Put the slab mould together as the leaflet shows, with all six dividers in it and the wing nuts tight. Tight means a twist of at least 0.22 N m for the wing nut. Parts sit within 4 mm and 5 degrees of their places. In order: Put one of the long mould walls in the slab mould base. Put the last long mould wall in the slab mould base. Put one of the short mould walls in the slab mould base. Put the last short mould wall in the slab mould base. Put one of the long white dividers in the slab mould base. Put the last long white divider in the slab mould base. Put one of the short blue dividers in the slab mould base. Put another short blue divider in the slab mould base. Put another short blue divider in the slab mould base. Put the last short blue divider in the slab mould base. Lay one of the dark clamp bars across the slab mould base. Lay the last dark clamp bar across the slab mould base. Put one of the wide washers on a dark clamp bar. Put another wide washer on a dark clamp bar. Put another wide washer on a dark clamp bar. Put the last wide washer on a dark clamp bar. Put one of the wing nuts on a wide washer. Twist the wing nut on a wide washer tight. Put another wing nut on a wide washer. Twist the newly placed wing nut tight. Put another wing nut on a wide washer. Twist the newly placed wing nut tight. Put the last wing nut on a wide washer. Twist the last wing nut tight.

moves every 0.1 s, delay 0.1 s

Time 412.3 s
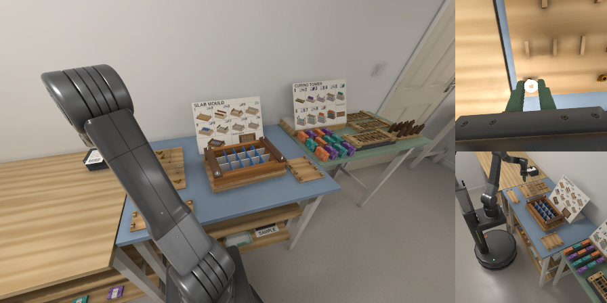C538 R393637384500600500597500526022e437528323

R526478497
R529483496
R531486496
R533490496
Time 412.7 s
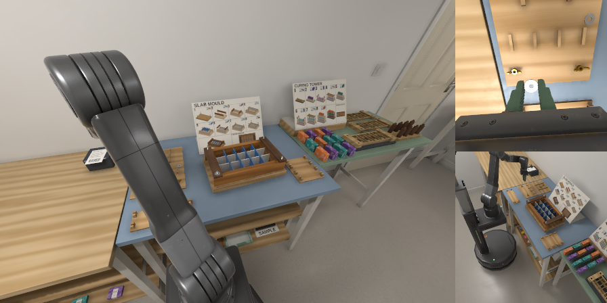C538 R404628383500600500597500526022e447522318

R533493496
R534496496
R534498496
R534499496
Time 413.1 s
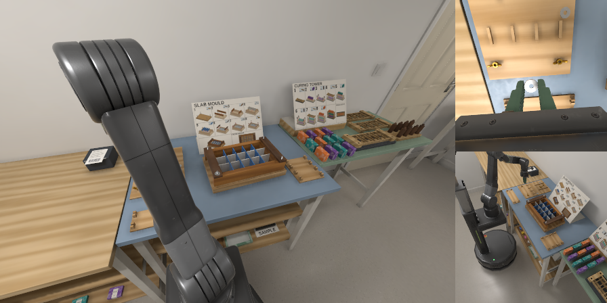C538 R420626381500600500597500526022e457517313

R534499496
R534499496
R534499496
R534499496
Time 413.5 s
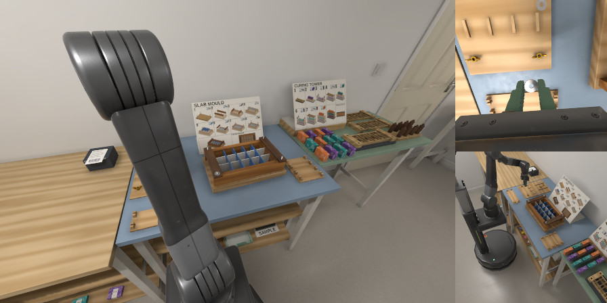C538 R433626380500600500597500526022e463515310

R534499496
R533500496
R533500496
R534500496
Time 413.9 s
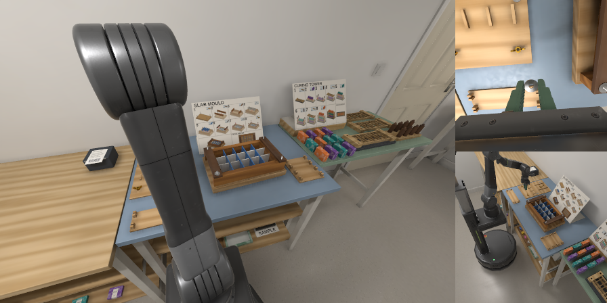C538 R448626378500600500597500526022e469513306

R534499496
R534499495
R533500496
R533500496
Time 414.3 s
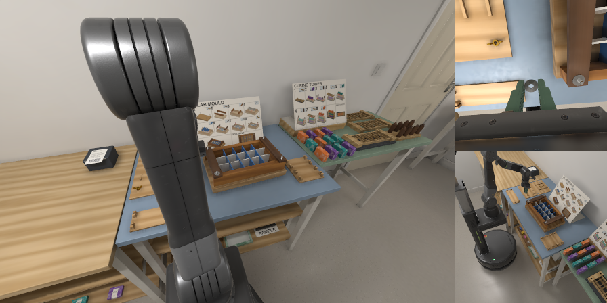C538 R463626376500600500597500526022e474512303

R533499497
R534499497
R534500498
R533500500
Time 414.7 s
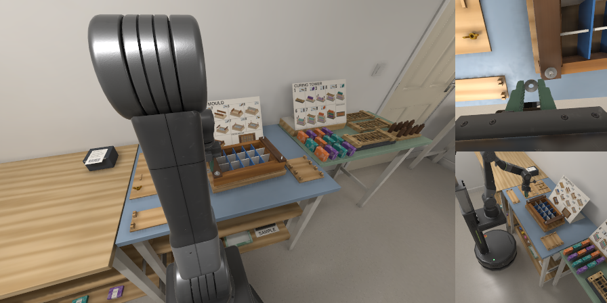C538 R478626375500600500597500526022e477511301

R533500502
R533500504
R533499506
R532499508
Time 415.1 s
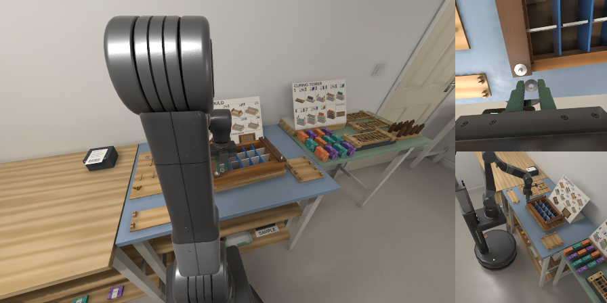C538 R493626376500600500597500526022e480512303

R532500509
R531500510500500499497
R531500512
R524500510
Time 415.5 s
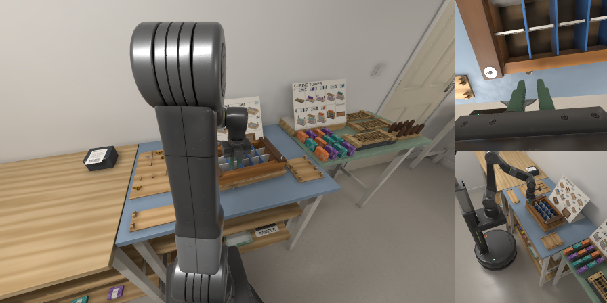C538 R507626381500600500597500526019e483513309

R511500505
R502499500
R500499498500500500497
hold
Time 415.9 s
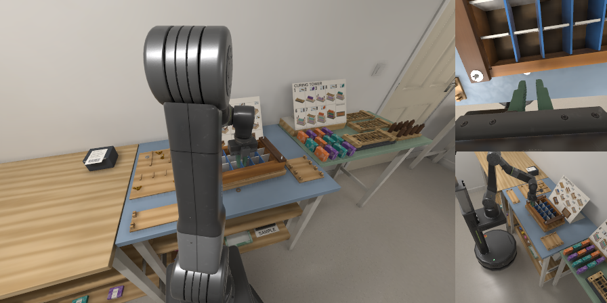C538 R512626383500600500597500526013e485514312

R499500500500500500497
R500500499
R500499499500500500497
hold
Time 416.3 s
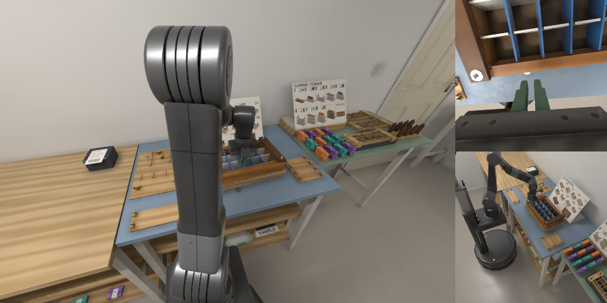C538 R512626383500600500597500526004e485514312

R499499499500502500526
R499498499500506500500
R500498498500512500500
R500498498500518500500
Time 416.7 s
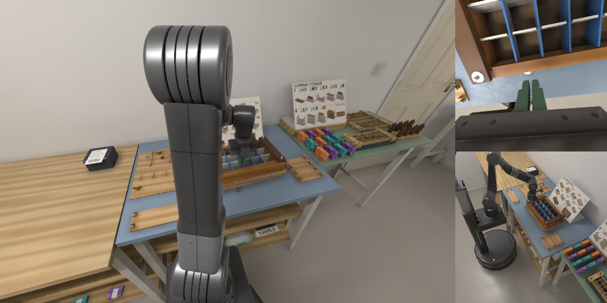C538 R512625383500600500598500519004e485514312

R499499497500523500500
R499499497500527500500
R499499497500529500500
R499499497500530500500
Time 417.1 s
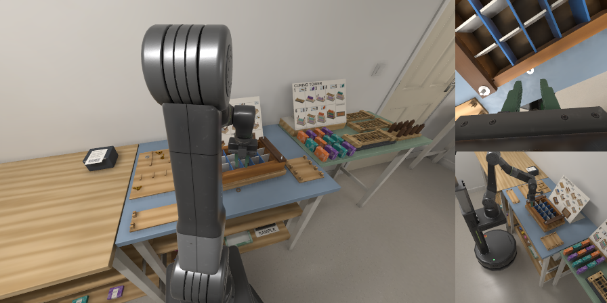C538 R512625382500600500598500482030e485514311

R499499497500530500500
R499500497500529500500
R499500497500529500500
R499500497500529500500
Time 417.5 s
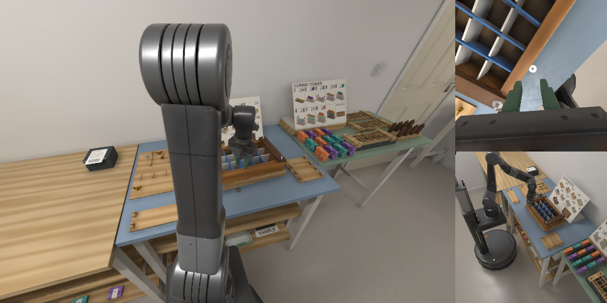C538 R512625381500600500577500436030e485513310

R499499497500529500500
R499499497500530499500
R499500497500530499500
R499500497500529500500
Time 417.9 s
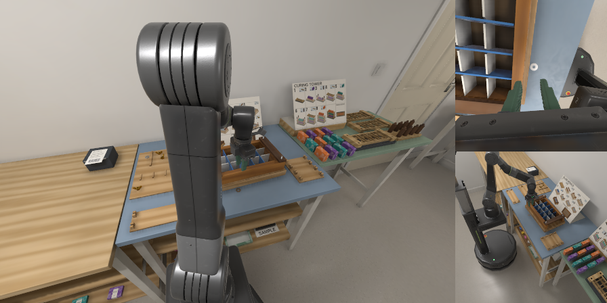C538 R511625380500600500545500411030e485513309

R499499497500529500500
R499499497500529500500
R499500497501529500500
R499500497501530500500
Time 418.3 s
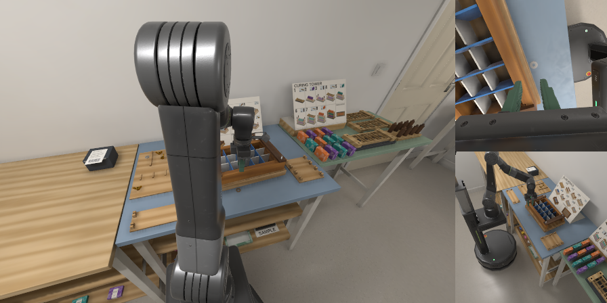C538 R511625378500600500496500400030e485513308

R499499497500530500500
R499499497500529500500
R499500497500529500500
R499500497500529500500
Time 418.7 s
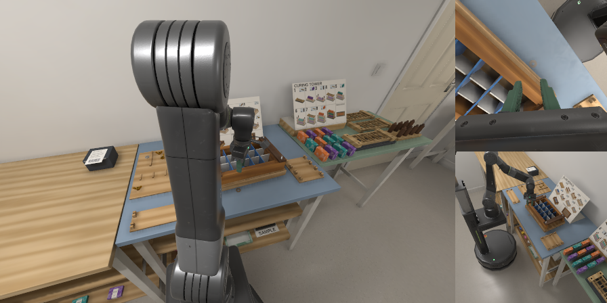C538 R511625377500600500452500412030e484513307

R499501497500529500500
R499504497500530500500
R499511497500530500500
R499523497500529500500
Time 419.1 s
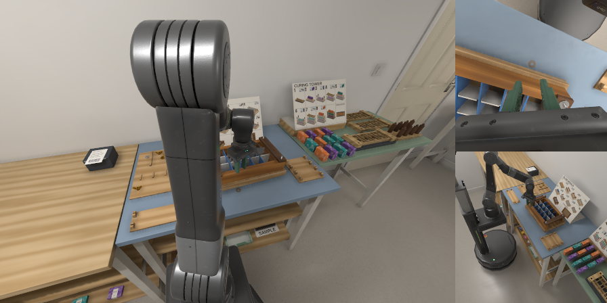C538 R510626377500600500421500438030e484512307

R499534497500525500500
R500541498500518500500
R500539499500510500500
R499530499501504500500
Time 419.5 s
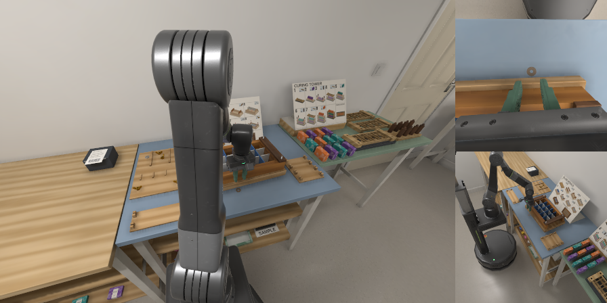C538 R510644376500600499405499468030e486516320

R499518499
R500507499
hold
hold
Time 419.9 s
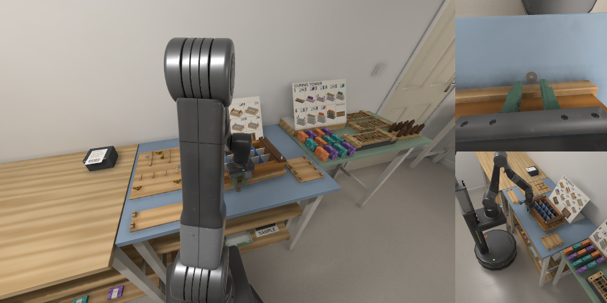C538 R510649376500600500405500469030e487518323

hold
hold
R499500499
R497500499
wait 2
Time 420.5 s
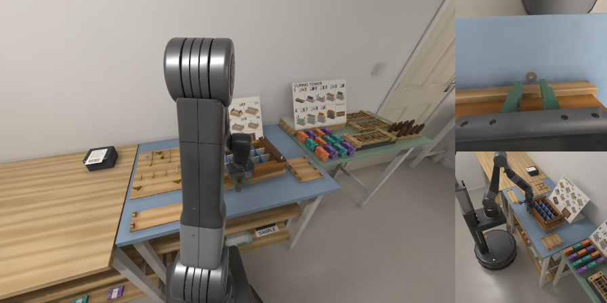C538 R510649375500600500405500469030e486518323

hold
R500505499
R500512499500501499500
R500517500
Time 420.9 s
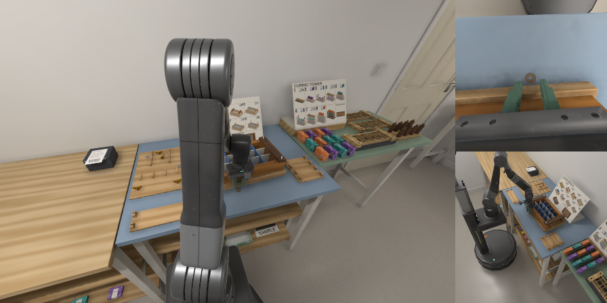C538 R510651375500600500405500469030e487518324

R500519500
R500515500
R500510499
R500507499
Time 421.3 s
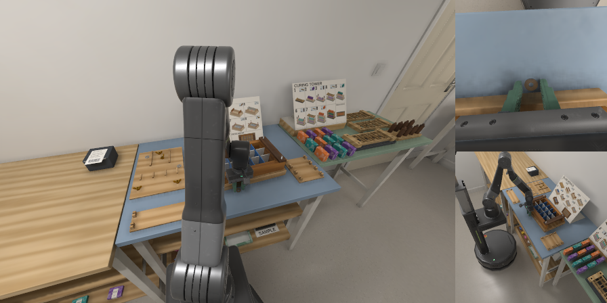C538 R510658376501600500405501470030e487521331

R500506499
hold
hold
R499501499500500500497
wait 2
